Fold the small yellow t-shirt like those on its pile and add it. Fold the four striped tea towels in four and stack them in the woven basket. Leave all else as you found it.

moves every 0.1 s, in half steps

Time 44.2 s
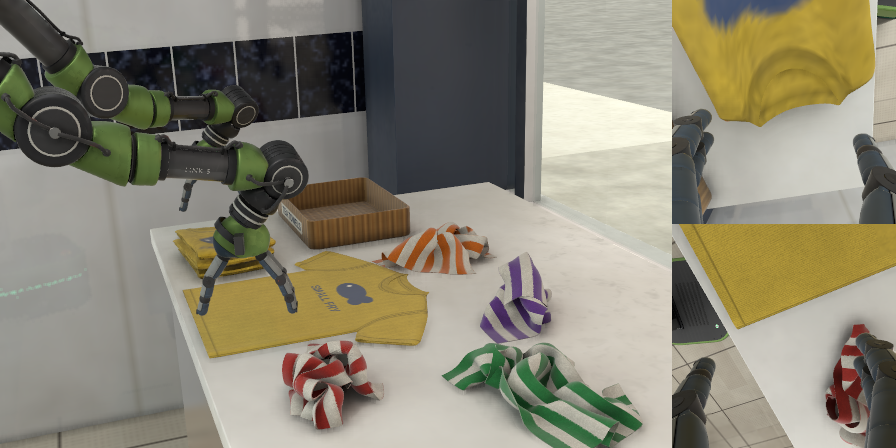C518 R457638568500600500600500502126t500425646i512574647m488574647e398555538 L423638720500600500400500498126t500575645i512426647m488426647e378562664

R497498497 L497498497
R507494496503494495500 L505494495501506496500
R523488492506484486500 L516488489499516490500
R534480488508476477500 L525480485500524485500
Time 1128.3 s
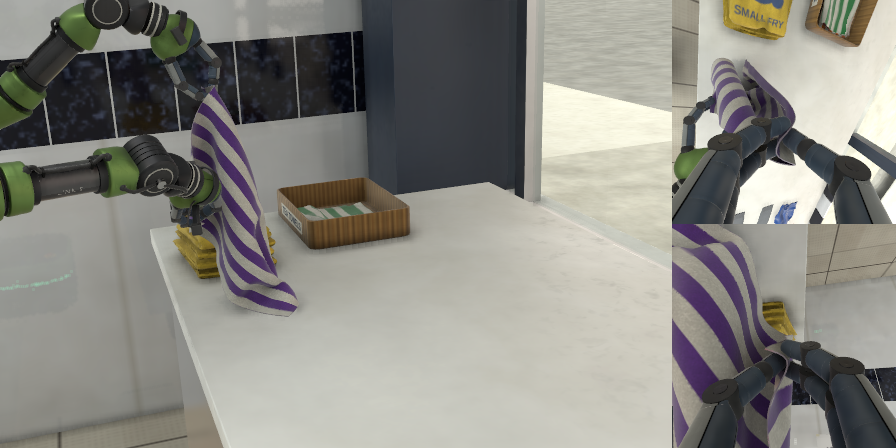C518 R431614616484565574403503477000t500494647i512506647m488505648e355567518 L439561635542590514580456541000t500506645i512497646m488495647e329566617

R509476435482508480500 L492506492
R508476433482508480500 L492506492505500496500
R509476435480508481500 L492506494
R509478435480508481500 L492506494503502497500
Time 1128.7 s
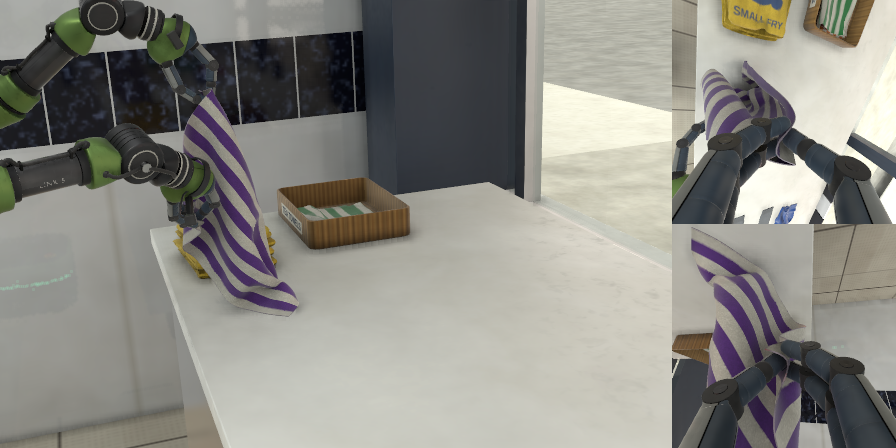C518 R432611605494573568403511480000t500494647i512506647m488505648e349567513 L438562634544589516579454540000t500506645i512497646m488495647e326566617

R509478435480508481500 L492506494503502497500
R507472438480508481500 L488506493503502497500
R506466440480508481500 L485504490503500497500
R504458441480510481500 L480504489503500497500
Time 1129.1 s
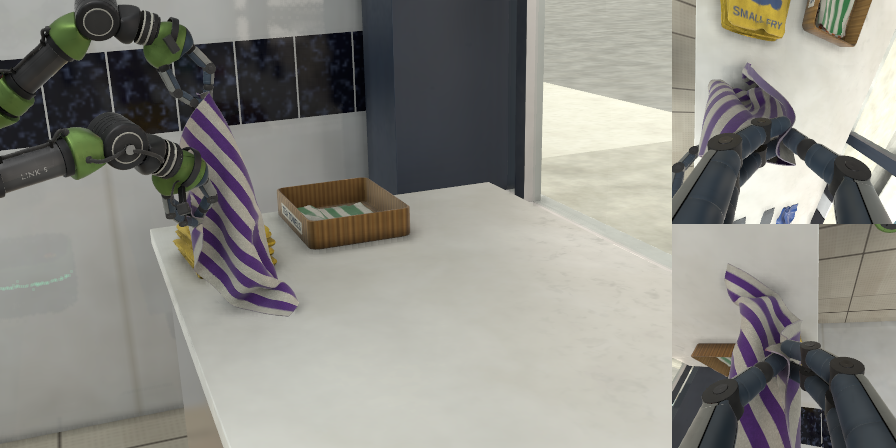C518 R434607596505580560403519483000t500494647i512506647m488505648e344567510 L436563633545588517579452539000t500506645i512497646m488495647e323567617

R503454443480510481500 L478502490505500496500
R503450443480508481500i500481490 L474504491
R503450445480508481500 L474502491
R503450445480508481500 L474502491504502499500
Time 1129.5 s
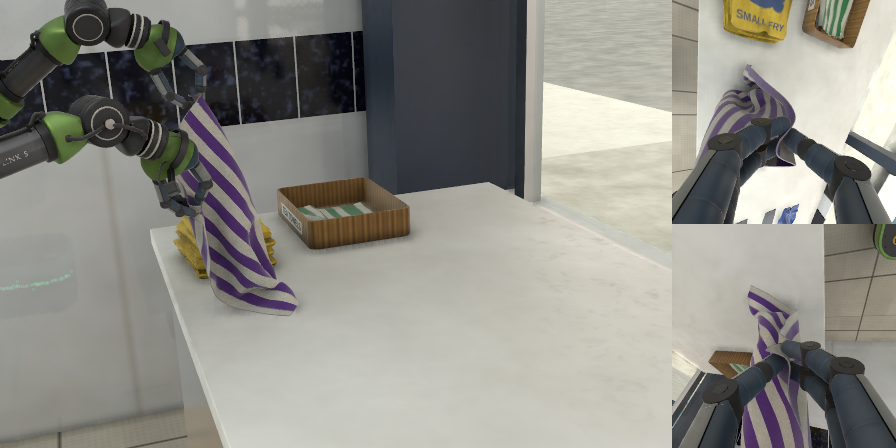C518 R435599587516585550405527485000t500495647i512506647m488505648e340567506 L433564632546587519578450538000t500506645i512497646m488495647e319567616

R503450445480508481500 L474502491503502497500
R501448446480508481500 L474502491505502496500
R499448446480510481500 L472502489
R495444454480510481500 L466504489503500497500
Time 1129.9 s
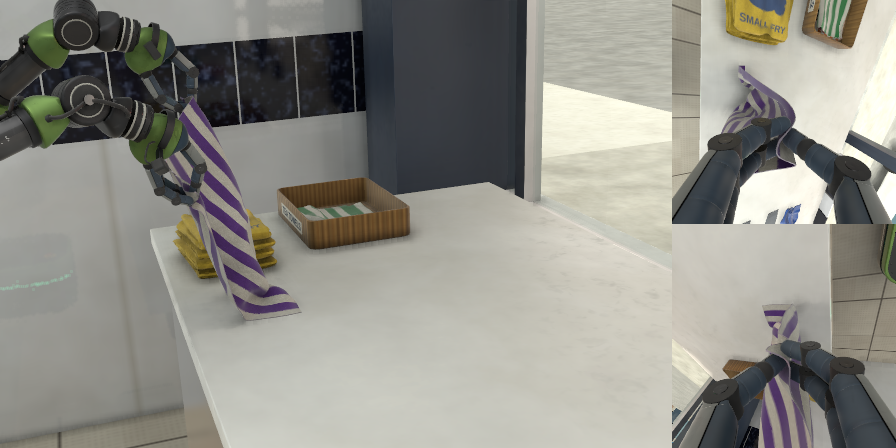C518 R436592578527587540407535486000t500495646i512506647m488505648e336566504 L429564630548586520578448536000t500506645i512497646m488495647e314567617

R489440460482510480500 L459502489503500497500
R484436465482508480500 L454504490503500497500
R480434466480508481500 L452502491504500499500
R478434467480508481500 L452504491504500499500
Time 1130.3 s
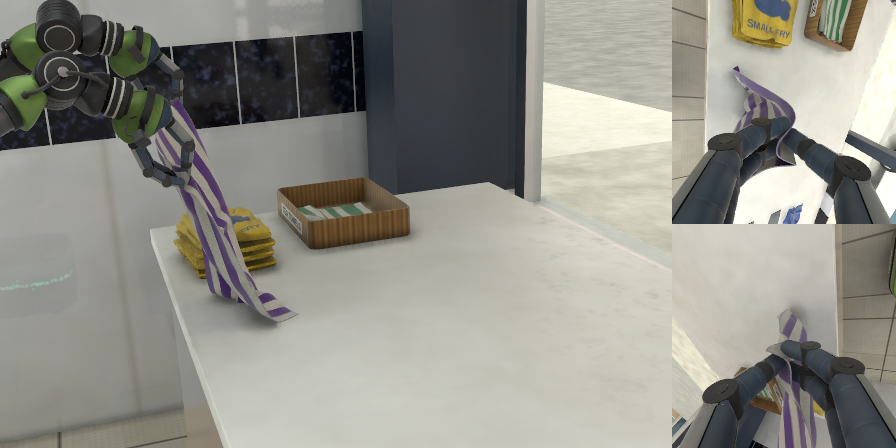C518 R434582572538588530411543486000t500495646i512506647m488505648e334565501 L423565629549585522577447535000t500506645i512497646m488495647e307567617

R478436467480508481500 L451504489504500499500
R474438468480508481500 L447504490503500497500
R468444469482508482500 L443504489503502497500
R457454473483508484500 L434504487503502497500
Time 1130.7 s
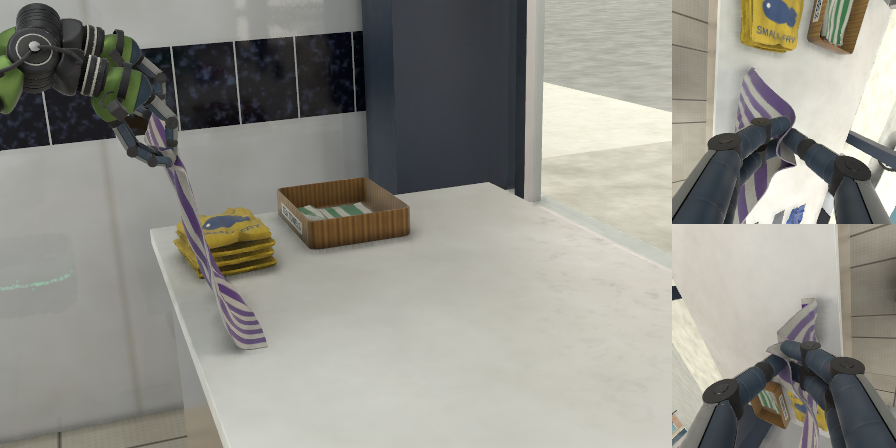C518 R430573567548586519415550485000t500495646i512506647m488504648e332565497 L415566627550584523577445533000t500506645i512497646m488495647e298566619

R445462476485508483500 L427506485
R438468478485506485500 L421506485504500499500
R438472478485506485500 L423506486504500499500
R454480484 L443504489
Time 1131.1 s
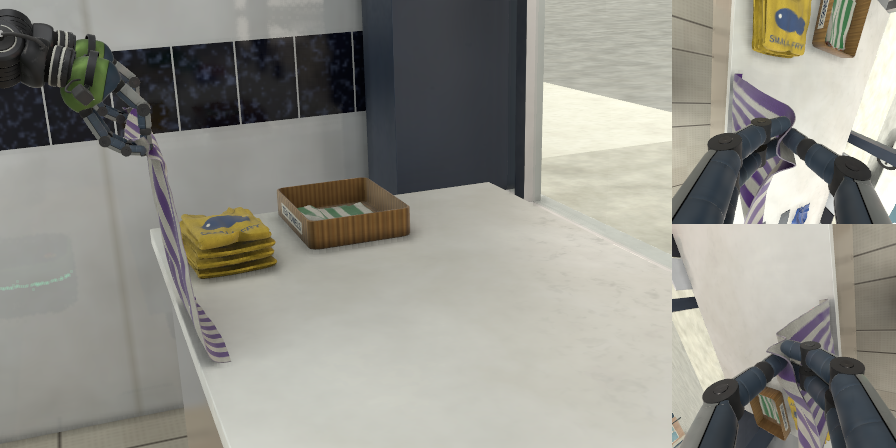C518 R421568563555583510419556484000t500495646i512505647m488504648e331563489 L403567625551583525576444532000t500506645i512497646m488495647e285563623

L467502495
L487500497
hold
hold
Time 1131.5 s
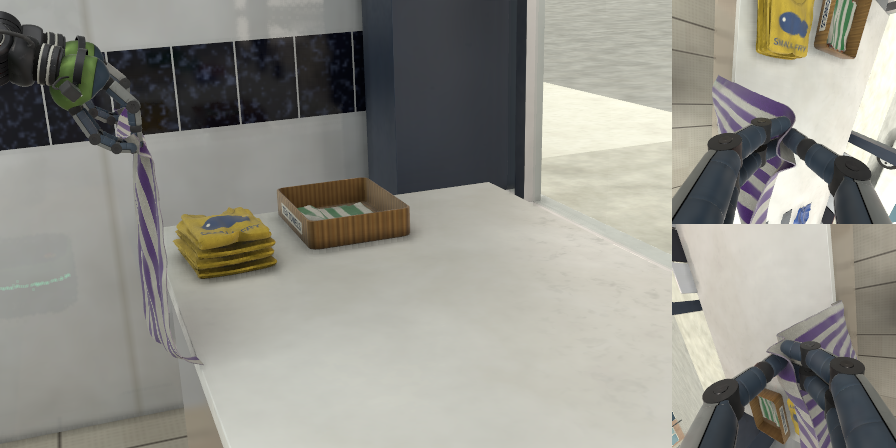C518 R420567563556582509419557484000t500495646i512505647m488504648e332562487 L401567625551583525576444532000t500506645i512497646m488495647e281561625

hold
hold
hold
hold
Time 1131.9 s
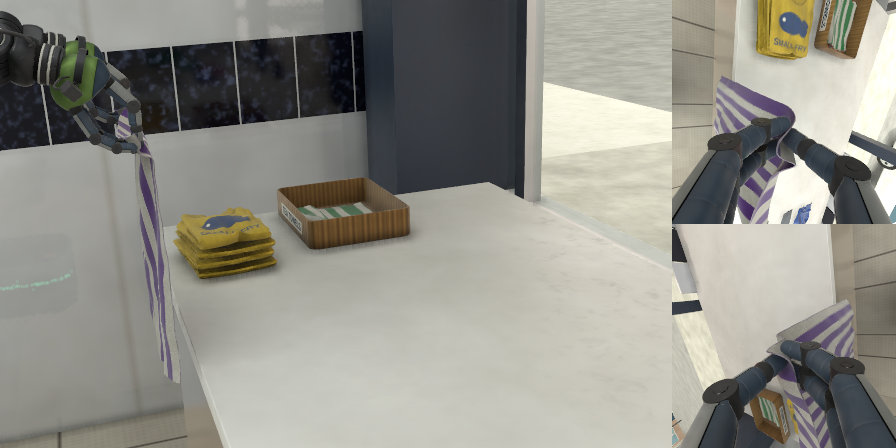C518 R420567563556582509419557484000t500495646i512505647m488504648e332562487 L401567625551583525576444532000t500506645i512497646m488495647e281561625

R502522499499500502500 L499522502498500501500
R506544498499500504500 L501546502497500503500
R508564498498502507500 L501566504497498505500
R508572498 L501572504497498505500
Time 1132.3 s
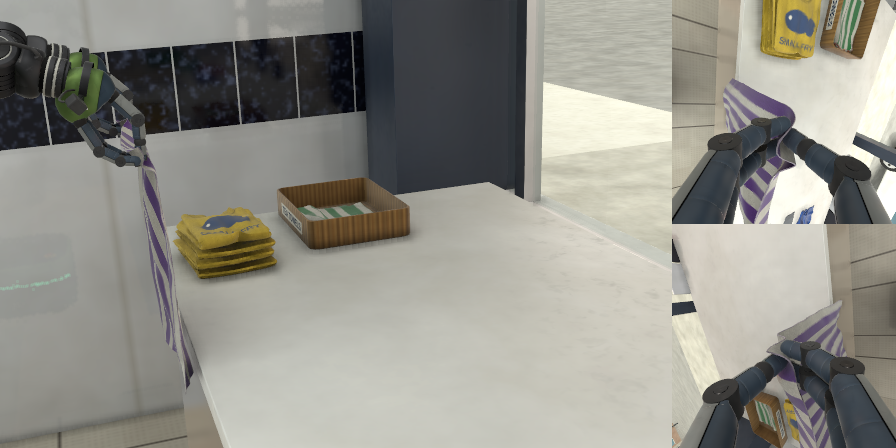C518 R420574562554584508418555484000t500495646i512505647m488504648e331562486 L401574625549584524577445533000t500506645i512497646m488495647e279561624

R508574498500500506500 L501574504497498505500
R508574500500500506500 L503574503495500505500
R515566502500500508500 L510568506495500505500
R526558505500500508500 L519558509494500508500
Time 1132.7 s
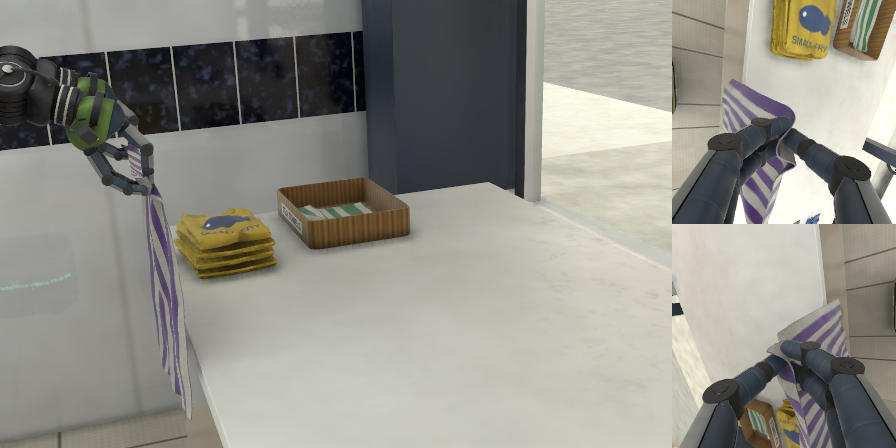C518 R422585563551586508416552484000t500495646i512505647m488504648e329562486 L402585626547586522579448534000t500506645i512497646m488495647e278560624

R542542509501500510500 L537542514494500508500
R556528515501498512500 L553528518492500508500
R568518518503498512500 L564518521491502507500
R568512520503498512500 L565512523491502507500
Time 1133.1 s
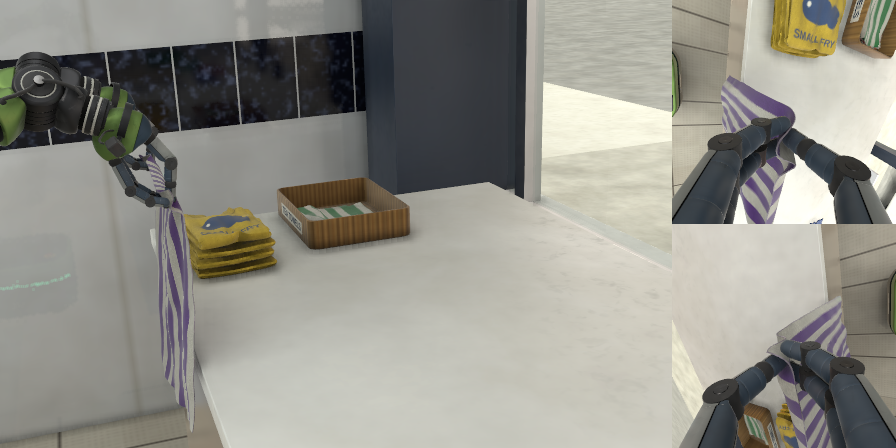C518 R431590565546589509413546484000t500495646i512505647m488504648e331564494 L410590628543588519581453536000t500506645i512497646m488495647e286563619

R552508514 L547508518493502506500
hold
R509500502501500502500
R499496498 L500498500
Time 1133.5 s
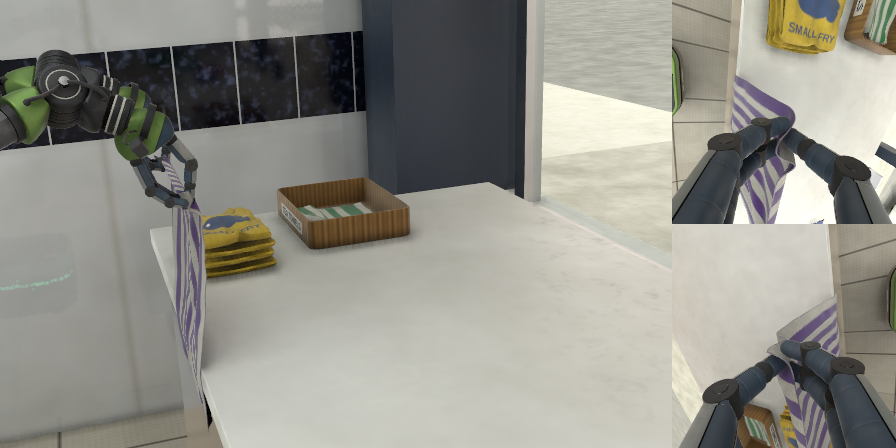C518 R436591566543590509412544484000t500495646i512505647m488504648e335566500 L415591630541590516582456537000t500506645i512497646m488495647e292565617

hold
hold
hold
hold
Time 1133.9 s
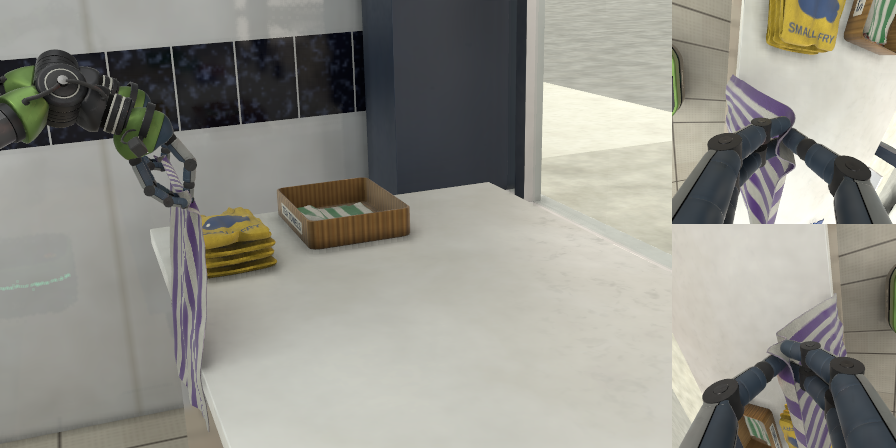C518 R436590566543590509412544484000t500495646i512505647m488504648e335566500 L415591630541590516582456537000t500506645i512497646m488495647e293565617

hold
hold
hold
hold
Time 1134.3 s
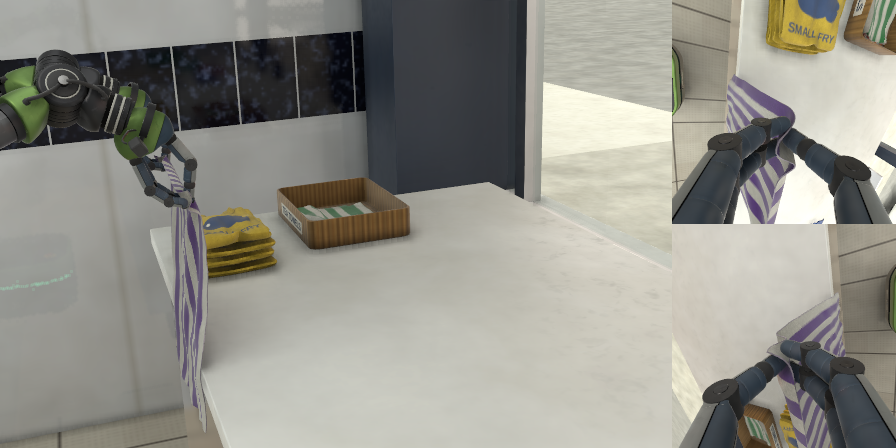C518 R436591566543590509412544484000t500495646i512505647m488504648e335566500 L415591630541590516582456537000t500506645i512497646m488495647e293565617

hold
hold
hold
hold
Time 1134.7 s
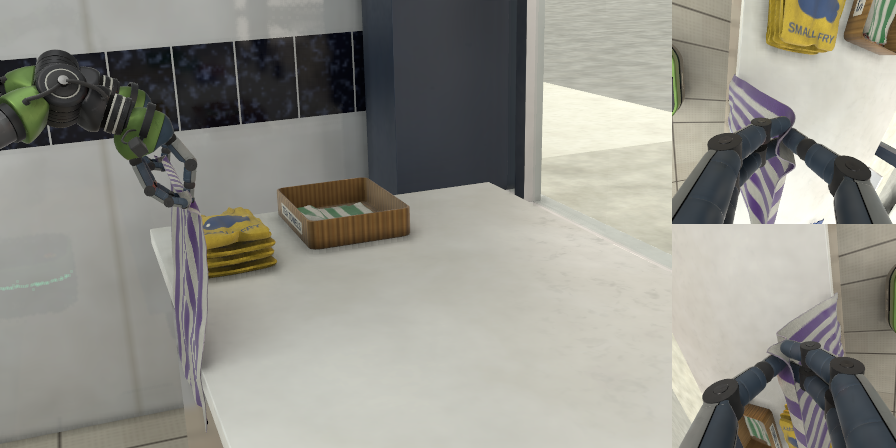C518 R436591566543590509412544484000t500495646i512505647m488504648e335566500 L415591630541590516582456537000t500506645i512497646m488495647e293565617

hold
B502501500
B509501499
B521501498
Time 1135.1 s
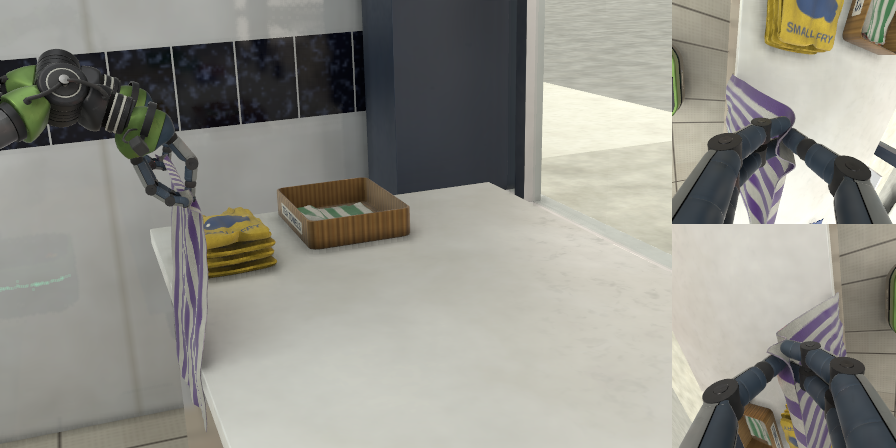C518 R437590567543590509412544484000t500495646i512505647m488504648e336566501 L416590631541590516582456536000t500506645i512497646m488495647e294565618

B533500498
B544501497
B552501496
B556502496
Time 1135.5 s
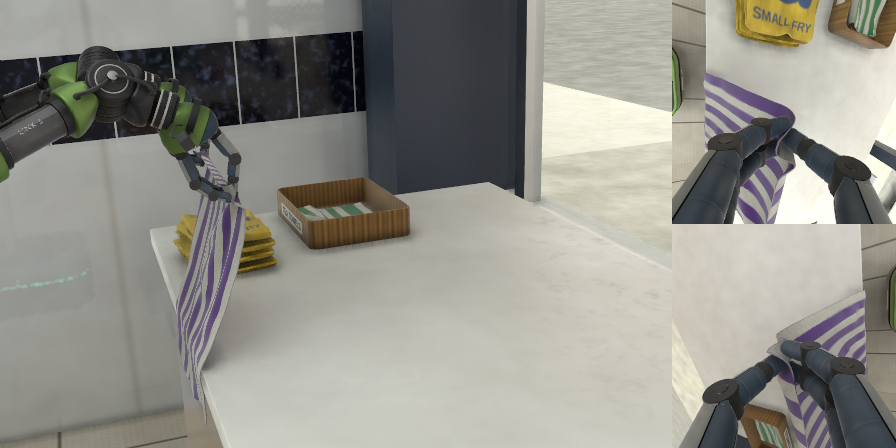C518 R456590572543590509412544485000t500495646i512505647m488504648e352566506 L435591636541590516582456536000t500506645i512497646m488495647e311565624

B556501496
L496498499 B553501496
B547501496
B539501497
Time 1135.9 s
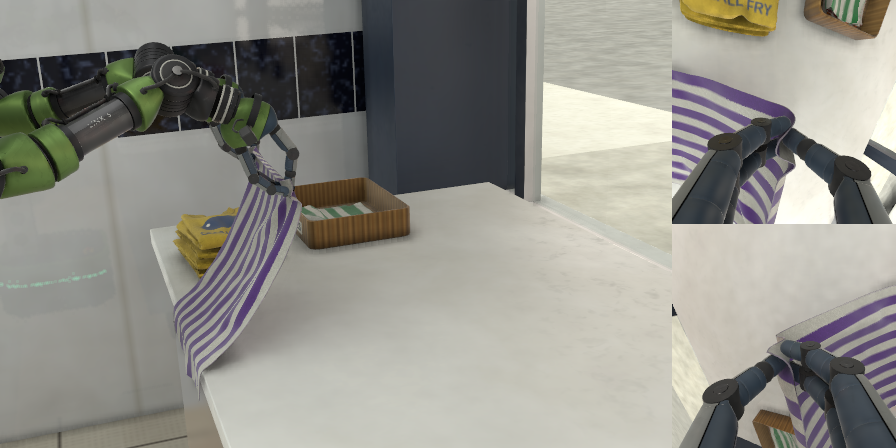C518 R477591578543590508411544486000t500495646i512505647m488504648e372566513 L457591642541590515583456535000t500506645i512497646m488495647e332565631

B528501498
B516501499
hold
hold
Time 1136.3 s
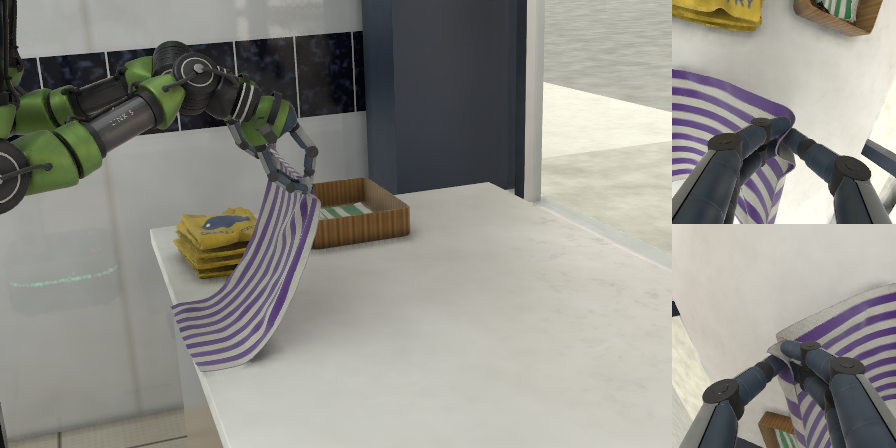C518 R482591579543590508411544486000t500495646i512505647m488504648e379565515 L462591644541590515583456535000t500506645i512497646m488495647e339565634

hold
hold
hold
hold
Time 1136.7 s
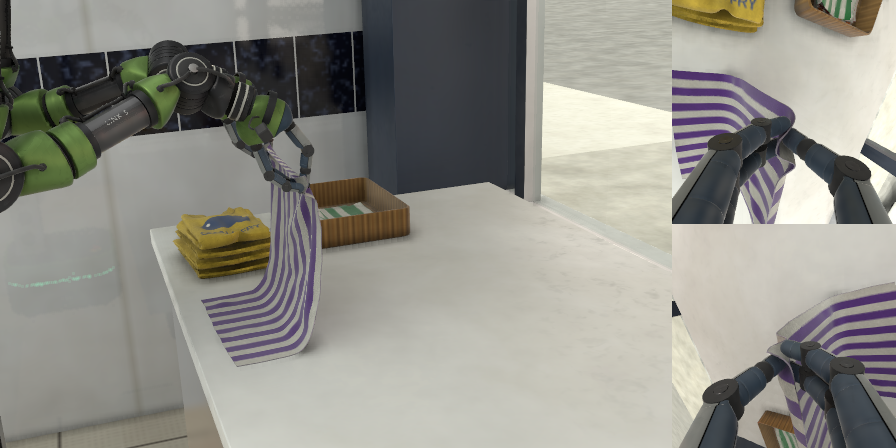C518 R481590579543590508411544486000t500495646i512505647m488504648e379566516 L462591644541590515583456534000t500506645i512497646m488495647e340565634

hold
hold
hold
hold
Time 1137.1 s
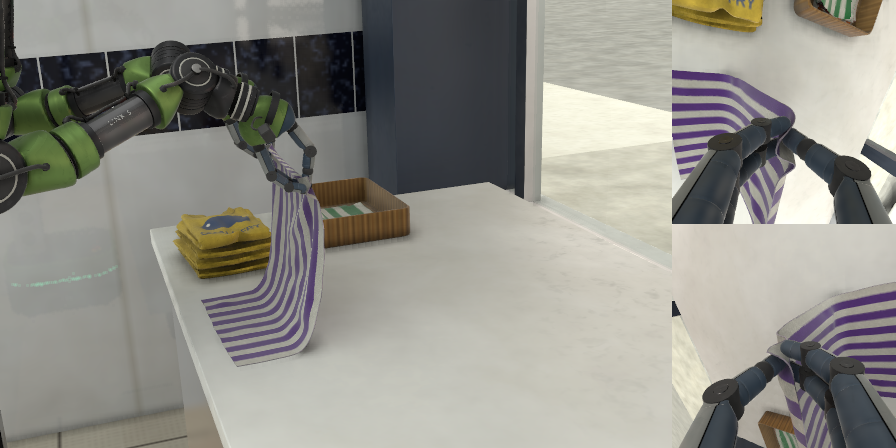C518 R482590579543590508411544486000t500495646i512505647m488504648e379566516 L462591644541590515583456534000t500506645i512497646m488495647e340565634

L498498499
R500500500
hold
hold
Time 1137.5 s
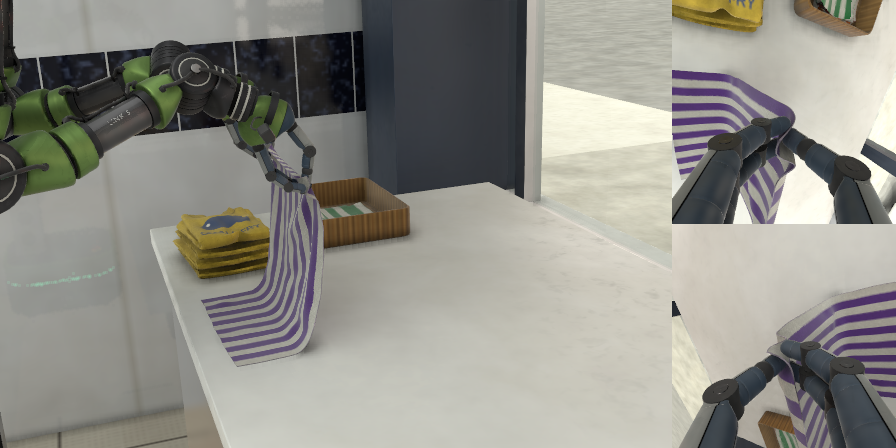C518 R482591579543590508411544486000t500495646i512505647m488504648e379566516 L462591644541590515583456534000t500506645i512497646m488495647e340565634

hold
hold
hold
hold
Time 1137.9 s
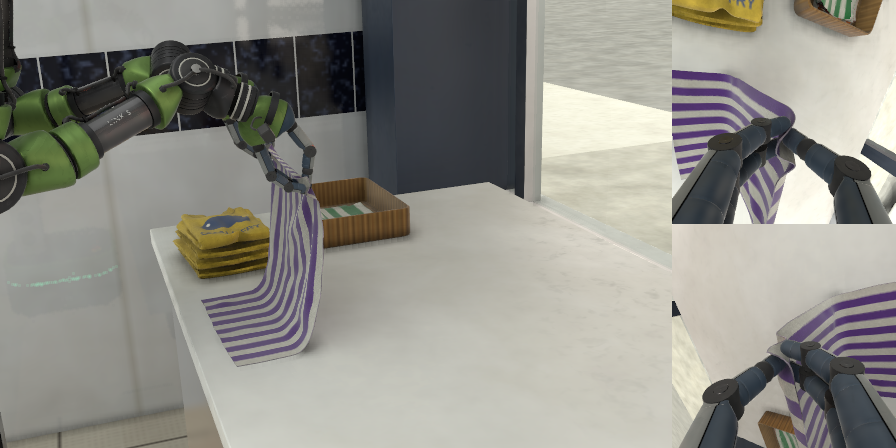C518 R482591579543590508411544486000t500495646i512505647m488504648e379566516 L462591644541590515583456534000t500506645i512497646m488495647e340565634

hold
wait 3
R498504499 L498504499
R498516499e500518500 L498516499e500518500
R498534499e500536500 L498534501e500536500
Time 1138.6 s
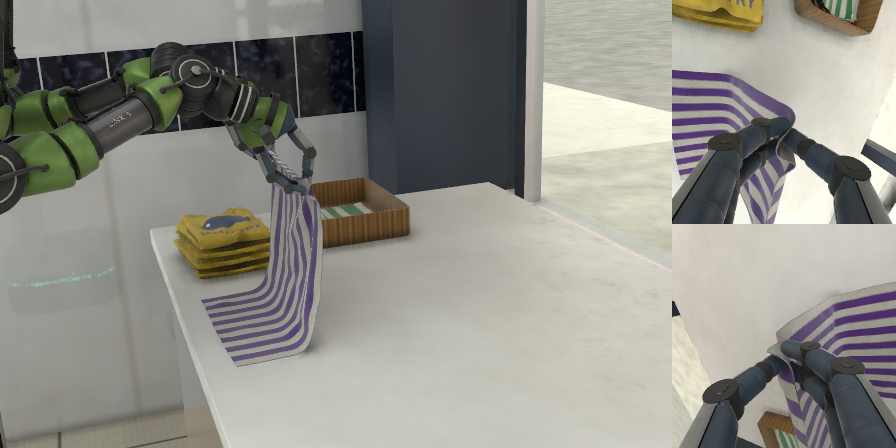C518 R482592579543590508411544486000t500495646i512505647m488504648e379566516 L462592644541590515583456534000t500506645i512497646m488495647e340565634

R498552499e500552500 L498554501e500552500
R498566499e498558499 L498566501e498558501
R498568501e498558499 L498568501e498558501
R498562499e500558500 L498562499e498558501
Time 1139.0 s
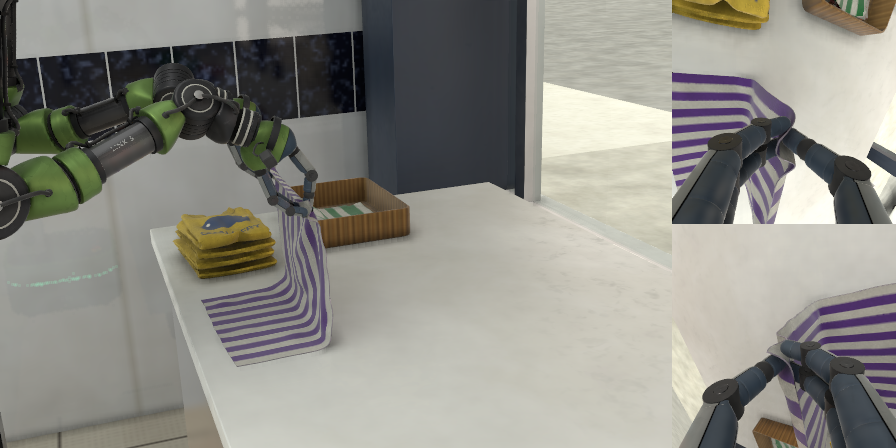C518 R482602579543590508411544486000t500495646i512505647m488504648e379574516 L462602644541590515583456535000t500506645i512497646m488495647e340574634

R498558499e500558500 L498558499e500558500
R498556499e500558500 L498556499e500558500
R498554499e500558500 L498554499e500558500
R498542499e502558501 L498542501e502558499
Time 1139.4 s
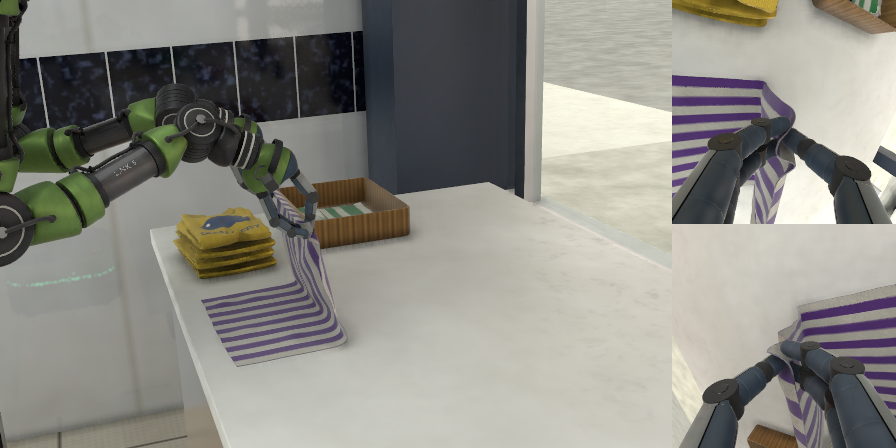C518 R482611579543590508411544486000t500495646i512505647m488504648e379583516 L462611644541590515583456534000t500506645i512498646m488495647e340583634

hold
R500510500 L498510501
hold
hold
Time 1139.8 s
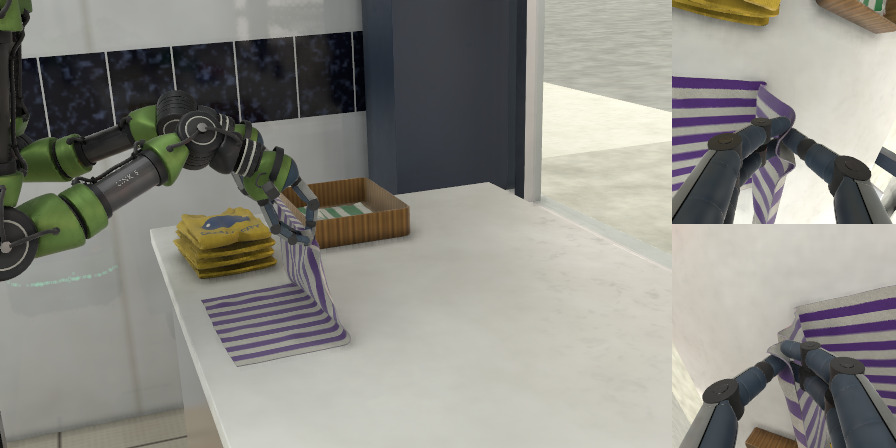C518 R482613579543590508411544486000t500495646i512505647m488504648e379588516 L462613644541590515583456534000t500506645i512497646m488495647e340588634

R498500499
R498500499
hold
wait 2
R518500505499500504500 L516500506499500502500
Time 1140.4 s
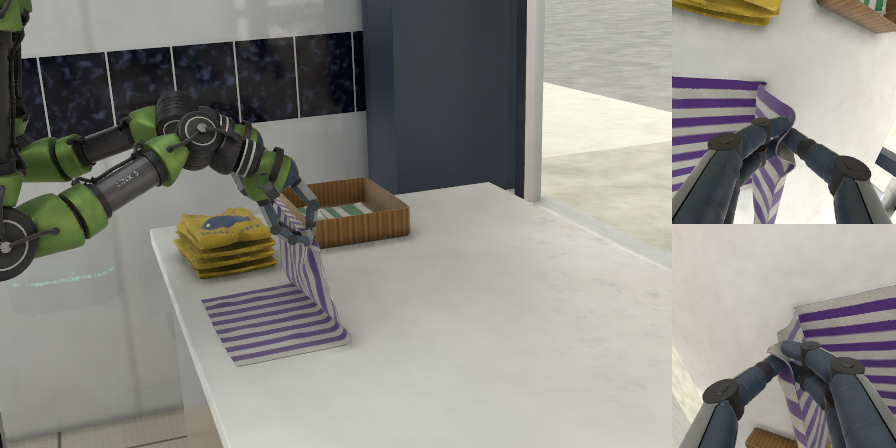C518 R482613579543590508411544486000t500495646i512505647m488504648e379588516 L462613644541590515583456534000t500506645i512497646m488495647e340588634

R537502512500498508500 L535502513496500507500
R555504518499498511500 L554502520494500510500
R561506518499498513500 L562502522495498512500
R564504519497498513500 L563504524495498512500
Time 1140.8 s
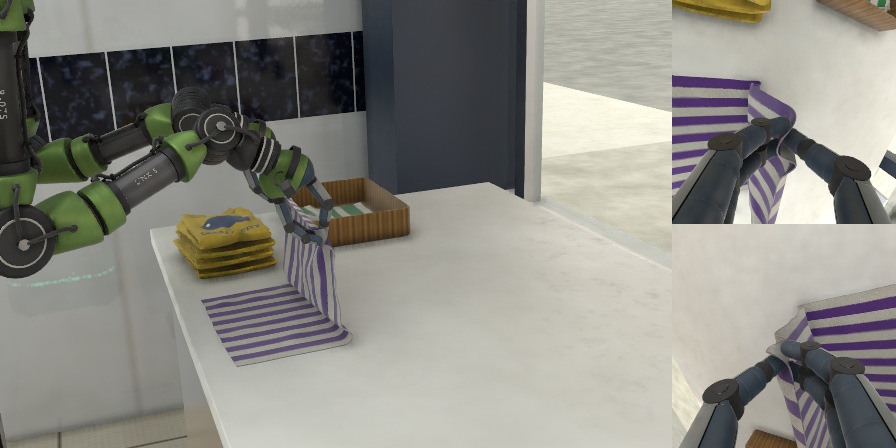C518 R488614582539592508409539485000t500495646i512505647m488504648e385589522 L469614646537592513585461536000t500506645i512498646m488495647e349589633

R564502519497496513500 L562502522495498512500
R562502520497496511500 L558502523495500512500
R561502518499496511500 L558502521495500512500
R561502518499498511500 L558502523495500512500
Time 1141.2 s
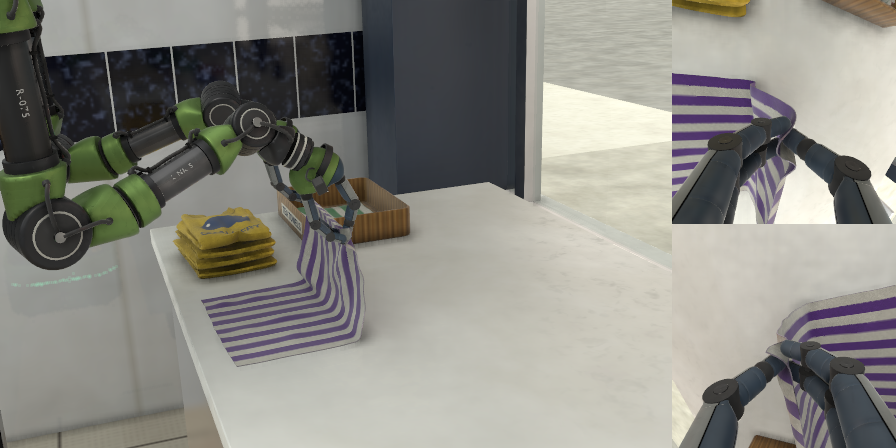C518 R498615585532594508407533483000t500495646i512505647m488504648e395590530 L478615649531594511587467537000t500506645i512498646m488495647e362590633

R561504518499498513500 L560502522495498512500
R562504520499498513500 L560502522494498510500
R559504519499498513500 L558502523494498510500
R543500513498498509500 L542500517
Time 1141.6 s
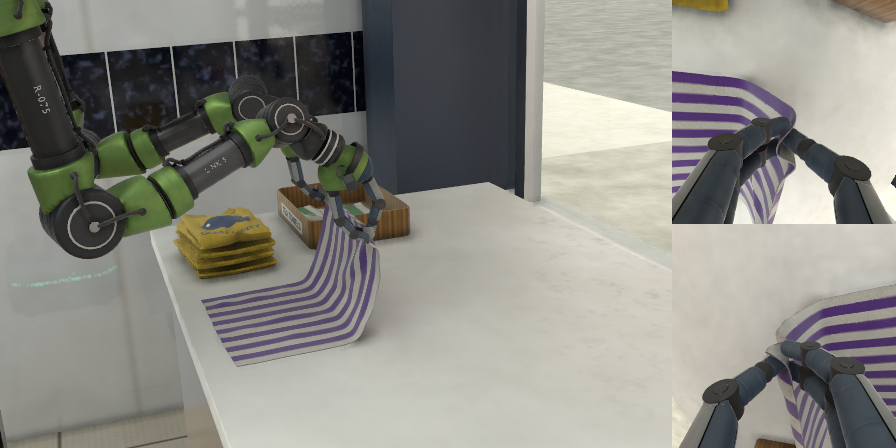C518 R508616588525596508405526482000t500495646i512505647m488504648e406588536 L488616653525596508588474539000t500506645i512498646m488495647e375588634

R524498506
hold
L498498501
L496498499500500500500
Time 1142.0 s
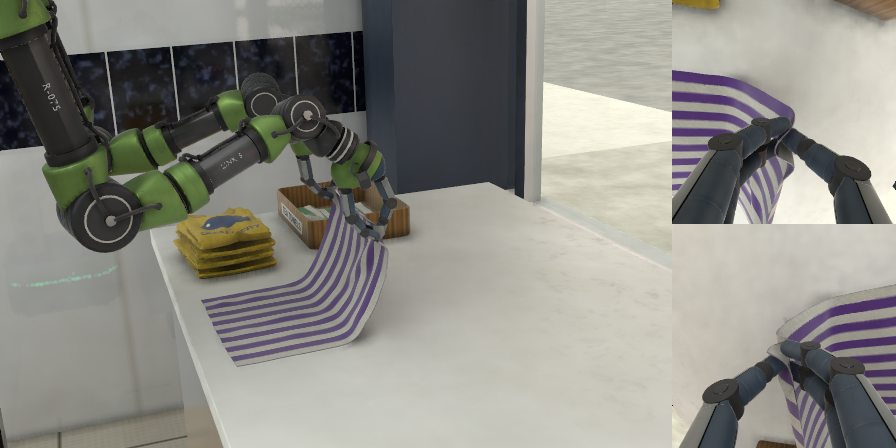C518 R511615589523597507405524481000t500495646i512505647m488504648e410587538 L491616654523597507589476539000t500506645i512498646m488495647e379588635

R498500499
hold
hold
R486502494500498500500 L484500494
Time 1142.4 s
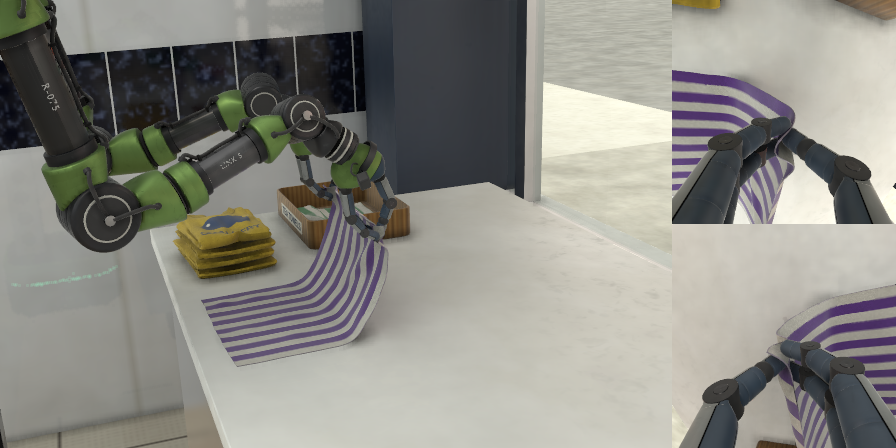C518 R511616589523597507405524481000t500495646i512505647m488504648e410587538 L491616654523597507589476539000t500506645i512498646m488495647e379588635

R465504487498496501500 L461502486501500502500
R448508479499496502500 L440508480499500502500
R439510476499494502500 L428512475499500504500
R437520474 L426520475
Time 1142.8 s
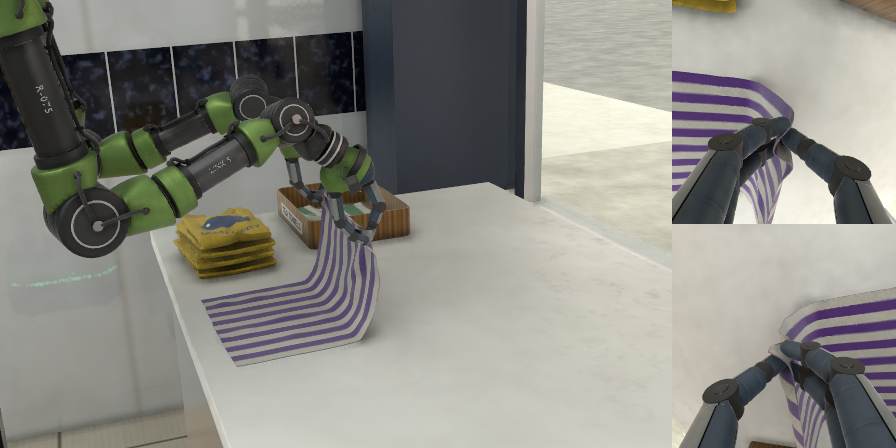C518 R505617587522597507405523479000t500495646i512505647m488504648e405588535 L484617652522597507589477539000t500506645i512498646m488495647e372589634

R435528475 L428528475
R435536475 L433536475499500502500
R435540475499500502500 L433540477
R435540475 L433540477
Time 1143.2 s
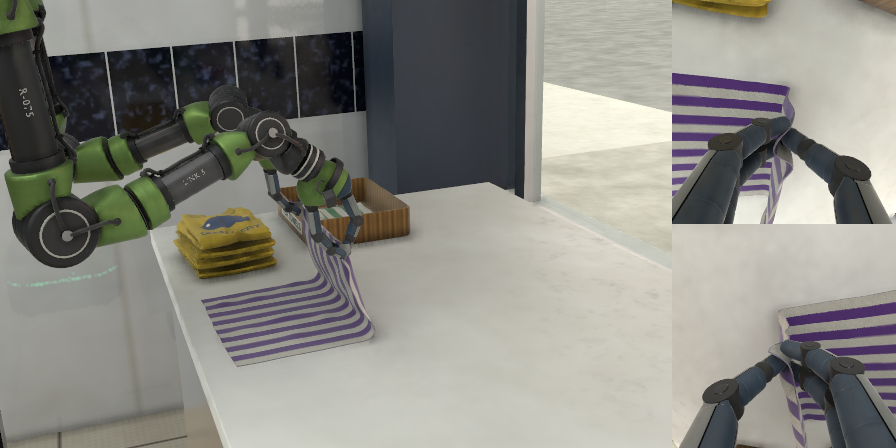C518 R496622583522597507405523477000t500495646i512505647m488504648e396590530 L474622648521598507589478539000t500506645i512498646m488495647e362590633

R435542475 L433542477
R435542475 L433542477501500502500
R433542475501500502500 L433542477
R435542477 L433544477
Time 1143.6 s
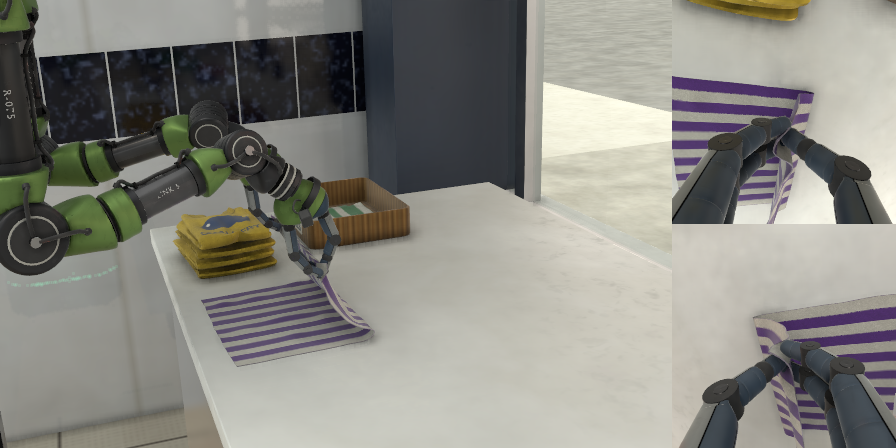C518 R486628579521598506405522477000t500495646i512505647m488504648e387589524 L464628644520598506590479539000t500506645i512498646m488495647e351589633

R437544476 L435544477
R438548478 L436548479
R439550476 L438548478
R440552478 L438550478
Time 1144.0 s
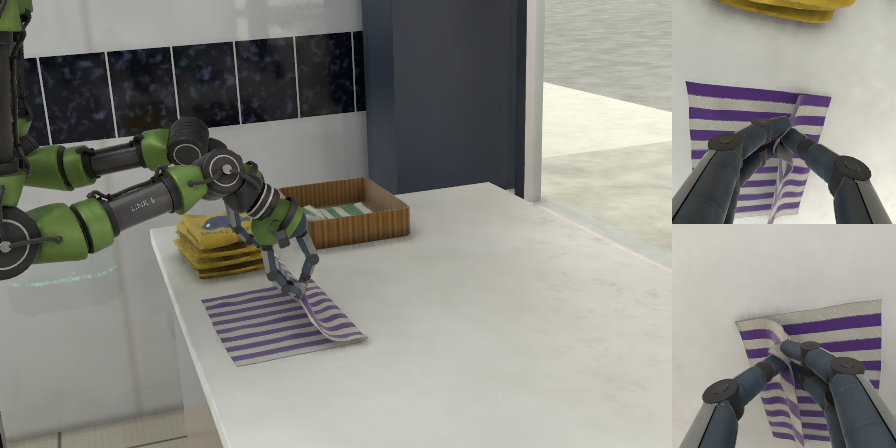C518 R476635576520598507405521477000t500495646i512505647m488504648e379588517 L454635641520598507590479539000t500506645i512498646m488495647e341588633

R440552478 L440552478
R440552478 L440552478
R442552477 L440552480
R442552477 L440552480
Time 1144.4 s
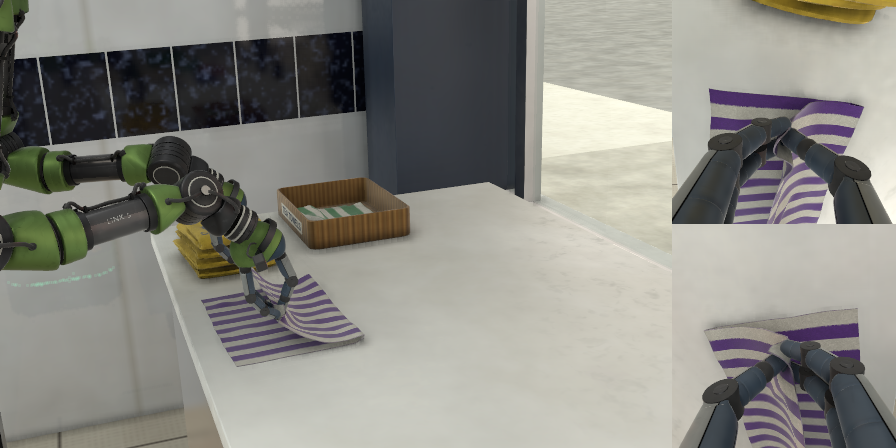C518 R467643573520598507405521477000t500495646i512505647m488504648e372586511 L445643638520598507590479539000t500506645i512498646m488495647e332586635

R442552477 L440552480
R453542482 L452542485
R470526488 L468526490
hold
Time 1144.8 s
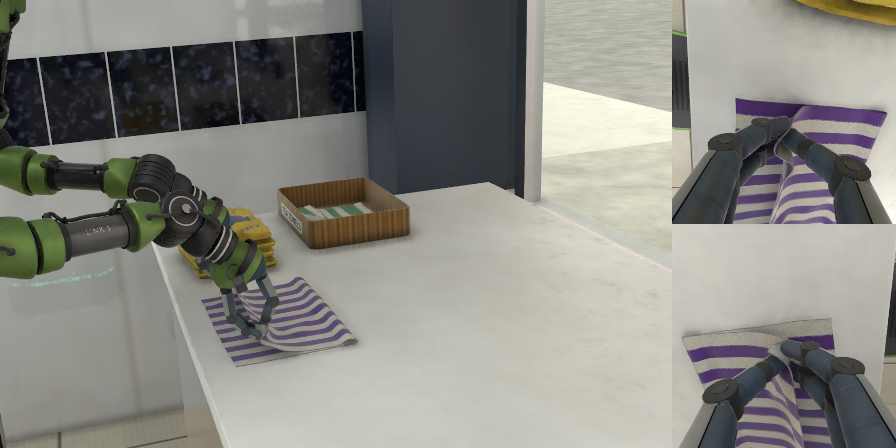C518 R460650570520598507405521477000t500495646i512505647m488504648e368584506 L437650635520598507590479539000t500506645i512498646m488495647e327584638

hold
R498502499
hold
hold
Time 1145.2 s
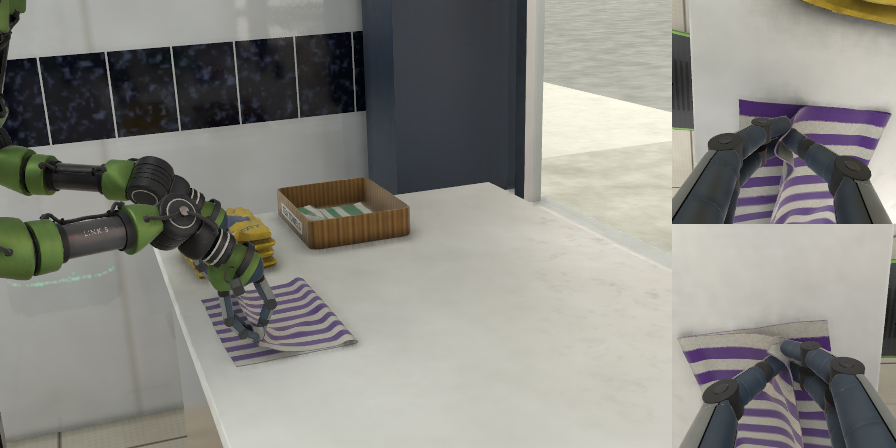C518 R459651570520598507405521477000t500495646i512505647m488504648e368584506 L437650635520598506590479539000t500506645i512498646m488495647e326583638

R496510499 L496510499
R493522496 L491524496499498502500
R488534495498500501500 L488536493
R486538494 L485542492
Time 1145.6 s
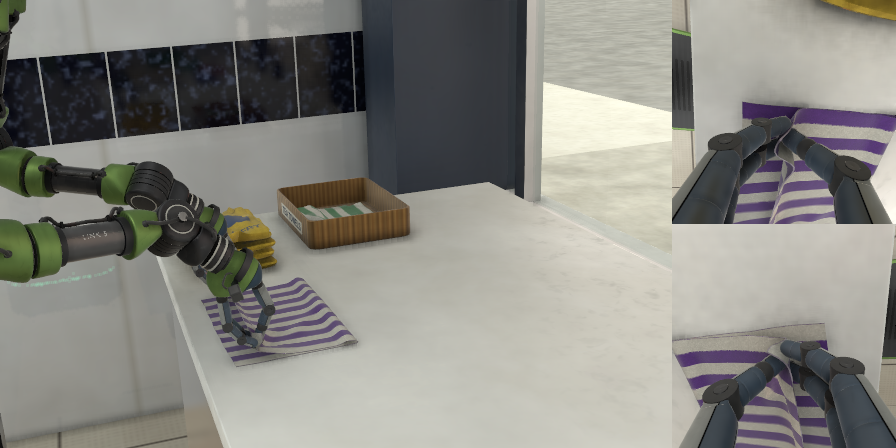C518 R458654570520598506405521477000t500495646i512505647m488504648e368584506 L436654634519598506590480540000t500506645i512498646m488495647e326583639

R489532497 L488536493
hold
hold
R498504499501502502500
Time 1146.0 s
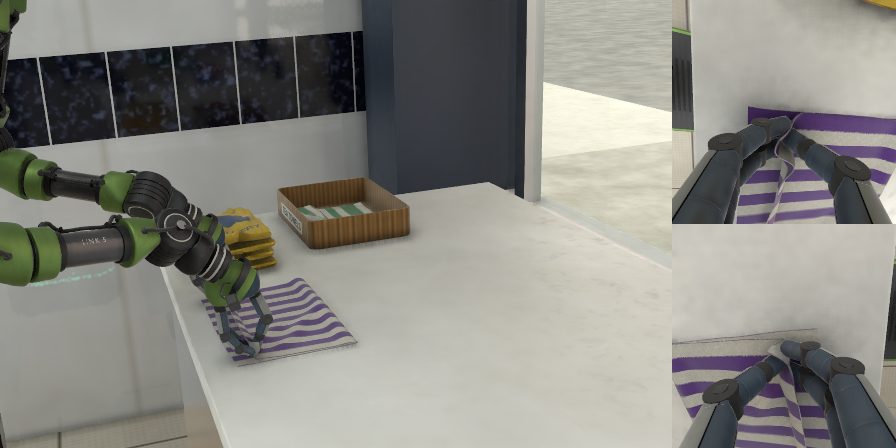C518 R457657569520598506405521477000t500495646i512505647m488504648e368584505 L435657633519598506590480540000t500506645i512498646m488495647e327584639

hold
L498500501
R499500498500500500500 Li500518490
Rt500519488i500488493m500486491 Lt500485491i500511493m500512493
R498498499499500502500t500495497i500509499m500509499 Lt500506498i500489499m500491499
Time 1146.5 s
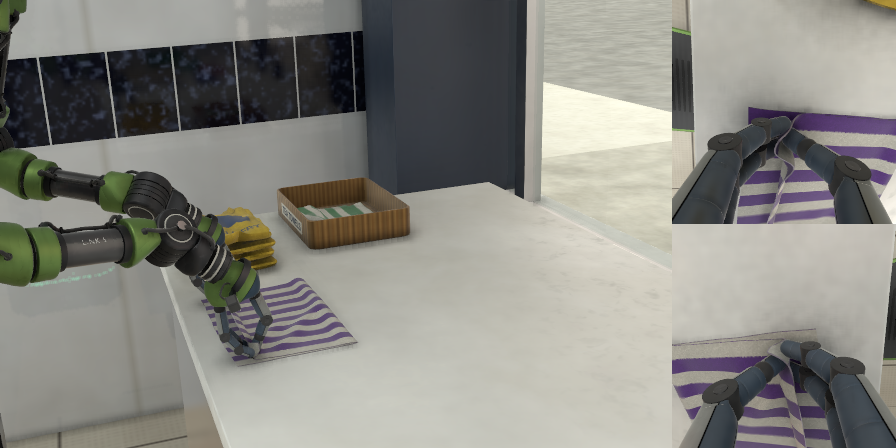C518 R457657569519598506405520478000t500495646i512506646m488505648e368584505 L435657633519598506590480540000t500506644i512497646m488495646e327583639

R498496499499500504500t500477499i500525500m500525499 L498498499499500502500t500527501i500469501m500473501
R496496499498500507500t500471500i500532501m500532499 L495498497499500504500t500527502i500471501m500474501
R494496500t500473501i500527501 L493496496498500507500t500529502i500475501m500476501
R491496498498500507500t500483500i500515500m500516499 L493496496498500507500t500515500i500485499m500485499
